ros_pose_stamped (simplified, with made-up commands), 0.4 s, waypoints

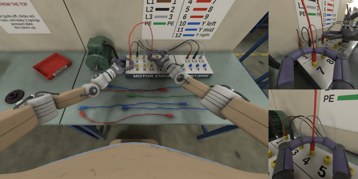R 679 -112 106, 84 54 -2, 54 -84 1, 1, tips 0 -10 130, 0 7 132. L 601 23 109, 74 -67 -1, -67 -74 -1, 1, tips 0 10 130, 0 -8 132. Base. Head 0 57. Camera 87 0 566, 54 0 -84, 0 -100 0
right_pose: {position: {x: 0.6790, y: -0.1121, z: 0.1055}, orientation: {x: -0.684, y: -0.204, z: -0.672, w: 0.197}}
right_gripper: {position: 0.0006}
right_thumb: {thumb_x: 0.0000, thumb_y: -0.0098, thumb_z: 0.1304}
right_index: {index_x: 0.0000, index_y: 0.0075, index_z: 0.1316}
left_pose: {position: {x: 0.6010, y: 0.0234, z: 0.1088}, orientation: {x: 0.663, y: -0.257, z: 0.658, w: 0.249}}
left_gripper: {position: 0.0014}
left_thumb: {thumb_x: 0.0000, thumb_y: 0.0099, thumb_z: 0.1304}
left_index: {index_x: 0.0000, index_y: -0.0081, index_z: 0.1316}
base: {forward: 0.0000, left: 0.0000, turn_left: 0.000}
head: {pan: -0.001, tilt: 0.999}

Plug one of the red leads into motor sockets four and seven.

right_pose: {position: {x: 0.6782, y: -0.1129, z: 0.1008}, orientation: {x: -0.689, y: -0.204, z: -0.667, w: 0.195}}
right_gripper: {position: 0.0000}
right_thumb: {thumb_x: 0.0000, thumb_y: -0.0006, thumb_z: 0.1232}
right_index: {index_x: 0.0000, index_y: -0.0080, index_z: 0.1190}
left_pose: {position: {x: 0.6012, y: 0.0246, z: 0.1051}, orientation: {x: 0.668, y: -0.257, z: 0.654, w: 0.247}}
left_gripper: {position: 0.0000}
left_thumb: {thumb_x: 0.0000, thumb_y: 0.0054, thumb_z: 0.1274}
left_index: {index_x: 0.0000, index_y: 0.0000, index_z: 0.1266}
